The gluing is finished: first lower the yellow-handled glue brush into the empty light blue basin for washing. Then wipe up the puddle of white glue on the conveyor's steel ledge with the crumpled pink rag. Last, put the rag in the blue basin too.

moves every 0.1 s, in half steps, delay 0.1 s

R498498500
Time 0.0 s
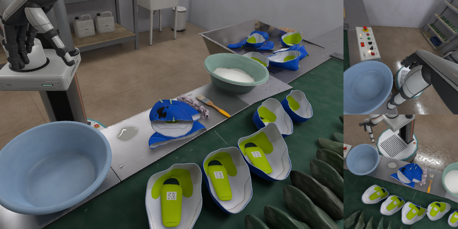C541 R416580391516597479402518511136t521485675i530648677m506649678r482650673l460647646e360508473

Ri499500500m500498500
Ri497500500m500473498r500485502l500497502
Ri494500500m501437479r501441491l502469509
Ri493500499m502425446r502417458l509424494
Rm503448440r503433425l510416454
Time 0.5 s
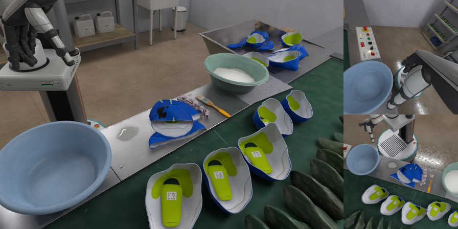C541 R416580390515597479402518511116t521484675i525648677m506597664r483604669l462623654e360508473

Rm502480460r502472437l506449436
Rr501496469l501488453
Rm500499491r501500493l500502480
Ri500501500r500500497l501502492
R501500504500496500500t500506501i500496500r500500498
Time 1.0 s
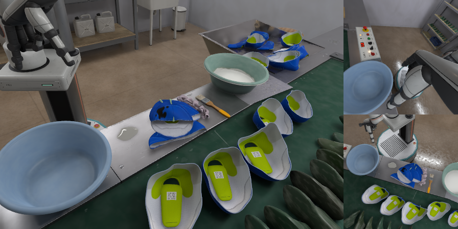C541 R416580390515597479402518511097t521484675i522643678m509562608r486557596l469555587e360508473

R505500507500492500500t500511501i500490500
R512502510498482502500t500514501i500488500
R520506515497472505500t500513500i500489500
R531508522497462507500t500512500i500488500
R540508526497452508500t500512500i500488500
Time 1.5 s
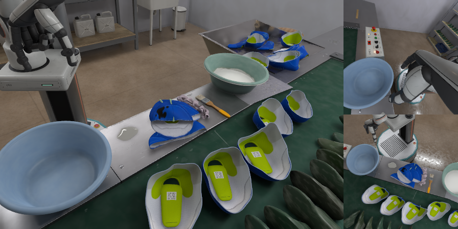C541 R420581393516597481401515494071t522502677i522628678m509562606r486557594l470556585e359507475

R543510528497448508500t500512500i500489500
R544510528497448508500t500511500i500488500
R544510528495448509500t500510500i500488500
R545510530495448509500t500510500i500495500
R547510532495448509500t500503500
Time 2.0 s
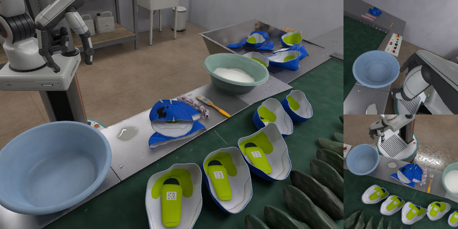C541 R433584401515598486416505447044t522520677i522608678m509562606r486557594l470556585e358506481

R547510530496450511500t500504500i500492499m500500498r500500499l500500499
R547512530496450511500t500501500i500497500m500500499r500501500l500499500
R549512531495450509500t499505500i499499500l501500500
R549510531495448509500t500509499i500494499m500500499r500500499l501500499
R549510531495450509500t501516497i501485497m500500496r500500496l501500496
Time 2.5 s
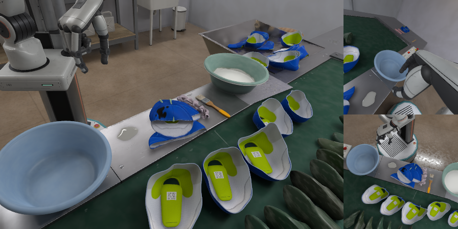C541 R447588410509599488451494413035t521526677i522605678m509561605r486557594l470555585e357506484

R549512531494450511500t500499500i500502500m500500501r500500501l500500501
R551512533494448511500r500500502l500500502
R554514535494448511500t499492502
R551512533491450509500
R554514535491448509500
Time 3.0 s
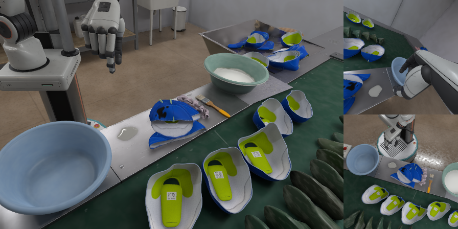C541 R461592418503599485499485401034t521528677i522605678m509561605r486557594l470555585e357505486

R554514535491450509500
R556514536489450510500
R556514538489448510500
R556514538489450510500
R556514536487450510500
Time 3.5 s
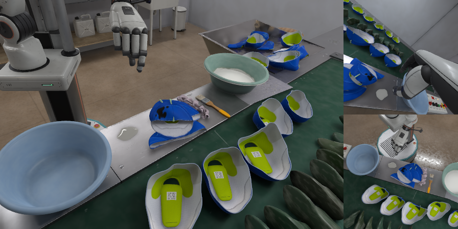C541 R478597429500597475552478417035t521527677i522605678m509561605r486557594l470555585e360506488

R556514536487450510500
R556514538487450508500
R558516540487450508500
R556516538487450508500
R558516538485450506500
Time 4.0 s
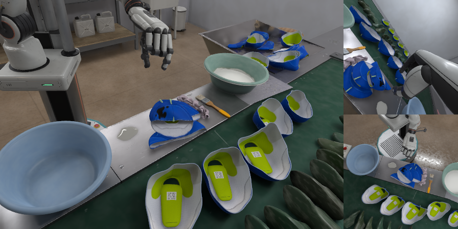C541 R493601439503593464584478450035t521527677i522605678m509561605r486557594l470555585e364507488

R558514538484450504500
R558516540484450504500
R558516540482450505500
R558518538482450503500
R560516538482450501500
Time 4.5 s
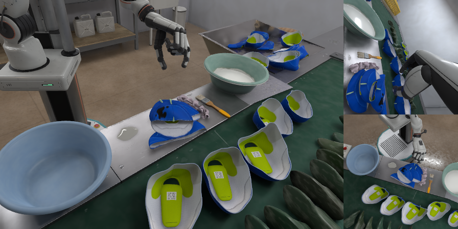C541 R512606451518586452598481503035t521527677i522605678m509561605r486557594l470555585e374511487

R562516537482450501500
R560516538482452499500
R562516537481450497500
R562516537481450497500
R561514533481452495500
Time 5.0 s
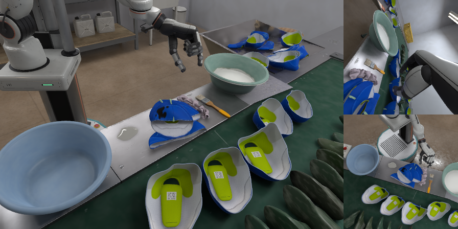C541 R531612462541576450585487550035t521527677i522605678m509561605r486557594l470555585e385517485

R561516533479452493500
R563530529481454493500
R560548522485462494500
R550568511491474495500
R536578499500492498500
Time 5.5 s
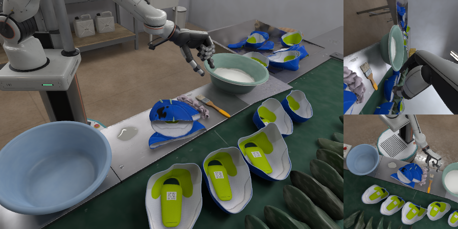C541 R546621471560567457562495578035t521527677i522605678m509561605r486557594l470555585e397525483

R521568493504500499500
R509544491504500501500
R503520492
R499508494
hold
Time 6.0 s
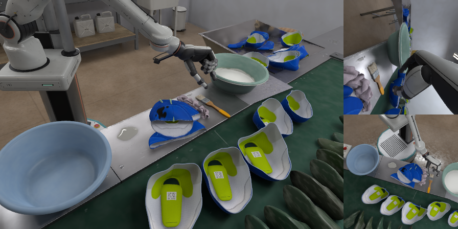C541 R551634470560568459560495580035t521527677i522605678m509561605r486557594l470555585e406535481

hold
R498498500
hold
hold
R496496501
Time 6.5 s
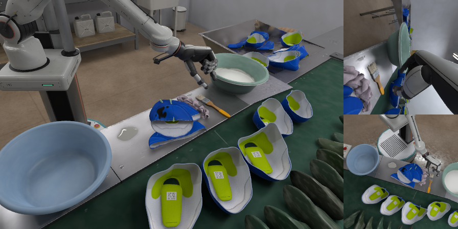C541 R551634470560568459560495580035t521527677i522605678m509561605r486557594l470555585e406535481

hold
hold
hold
R498512498500502500500t500502499i499498500
R500528498500504500500t501506499i500498500r500500499l500500499
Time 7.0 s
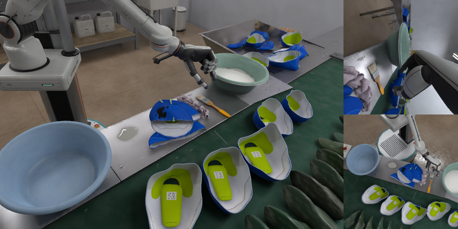C541 R551635469560568458561495579034t521528677i522605678m509561605r486557594l470555585e406535481

R500552498500508500500t500502500i500499500r499500500l501500500
R501568496500510498500t500502500i500498500r500500499
R502572498t500505499i500494499m500500497r500500498l500500498
R502562500498504498500t500499500i500499500m500501500r500500501l500500501
R500544500r500500501l500500501
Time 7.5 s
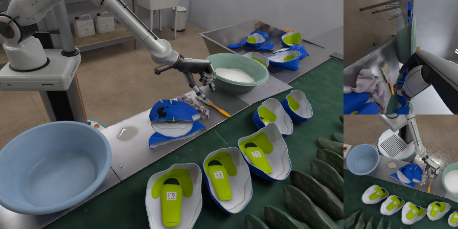C541 R551652469557568455566495575026t521533676i522601677m509561603r486557593l469555584e413544481

R500530502
R500514500m500500501
hold
hold
hold
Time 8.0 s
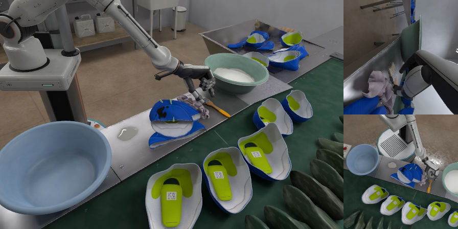C541 R552657469558568454566495575031t521530676i522603678m509562605r486557594l469555585e414546481

hold
R498502500
R498506500
R498508500
R498508500
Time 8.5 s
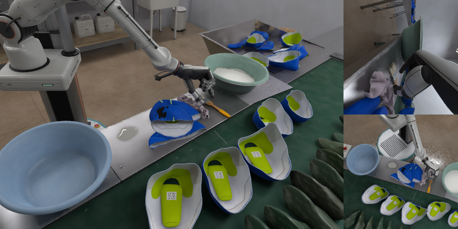C541 R552658469558568454566495575031t521530676i522603678m509562605r486557594l469555585e415547481

R498510500
R498510500
R498508500
R498506500
R498508500
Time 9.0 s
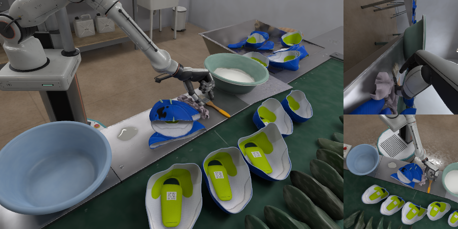C541 R552661469558568454566495575031t520530676i522603678m509562605r486557594l469555585e416549481

R498498500
hold
Rt503500500
hold
hold
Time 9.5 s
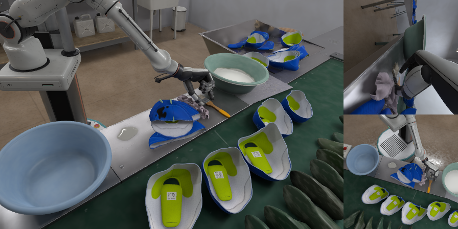C541 R552661469557568454566495575031t520530676i522603678m509562605r486557594l469555585e416549481

hold
R498504500t501502500i499498500
R498508500t501504500i500496500
Ri500496500
Rt503504500i500495500
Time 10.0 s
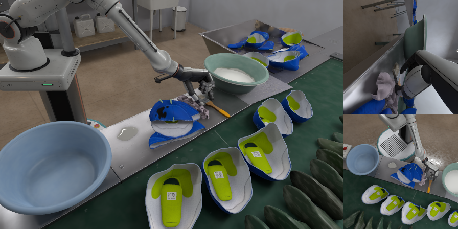C541 R552661469558568454566495575029t518531676i522601678m509562605r486557594l469555585e416549481

Rt503504500i500496500
R498504500i499495500
Rt503504500i499495500
Rt504504500i500495500
Rt503505500i500494500
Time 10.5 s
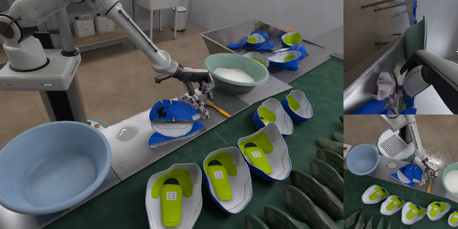C541 R552661469557567454566495575023t518534676i521594678m509562605r486557594l469555585e416549481

Ri500494500
Rt504501500i500499500
Rt504510498i501491497m500500499r500500498l501500498
Rt505520496i503481494m500500495r500500496l501501496
Rt506528493i504475491r500500496
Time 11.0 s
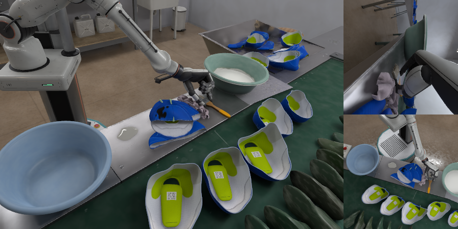C541 R552661469558567454566495575019t518535676i522590678m509562605r486557593l470555584e416549481

Ri504477492m500500495r500500496l501501496
Rt506528493i504476492m500500496r500500496l501501496
Rm500500496r500501496
Rm500500496r500501496l500501497
R498502500m500500496r500501496l500501497
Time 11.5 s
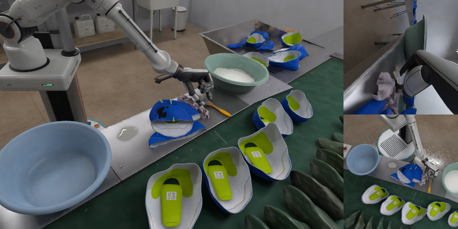C541 R552661469558567454566495575018t518536676i522589678m509562596r486558585l470557577e416549481

R496490499m500500496r500501496l500501497
R491472495m500500496r499501497l500501497
R486440490t505525494i503479493m500501496r499501497
R482412484t504521495i502482495m500501497r499502498l500501498
R477390481t504524494i503479494m500501498
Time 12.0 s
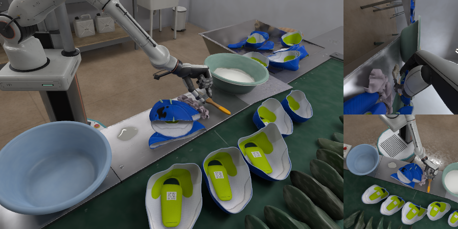C541 R550653467558567454566495575019t519536677i522589678m509563590r486559580l469559573e413545481

R472380478502502502500t503526493i503477492r500502499
R459380470502504502500t503527492i504475491
R445392455502506502500
R427418442502506502500
R411440430503508504500
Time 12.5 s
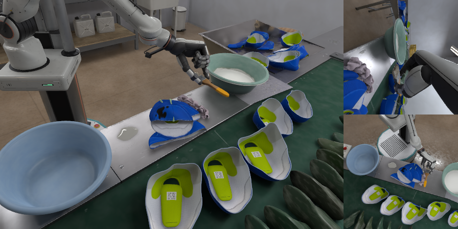C541 R539622458557568454568493573019t519536676i522589678m509564589r486561579l469560572e397526480

R402468425505508505500
R397486420505510505500
R395498418505512507500
R393498419505512507500
R395498420505514507500
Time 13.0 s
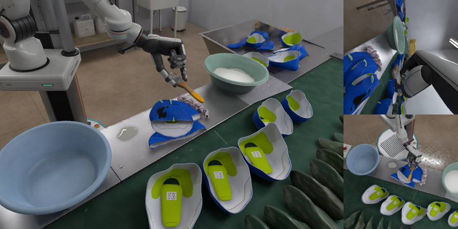C541 R509616434550572452574492567019t519536676i522589678m509564589r486561579l469560572e374512475

R395498420505514507500
R395498420505516505500
R395498418505516505500
R395496418505518505500
R397496420503518506500t502527493
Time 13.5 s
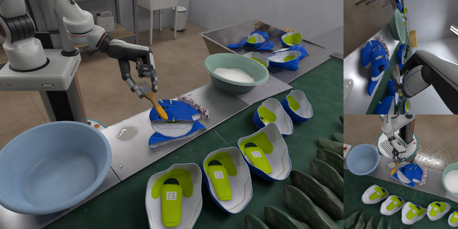C541 R484615414542576450582492557019t519536676i522589678m509564589r486561579l469560572e363508475

R395498420503518506500
R397498420505520503500
R395496418505520503500
R395496418505520503500
R397496420503520504500
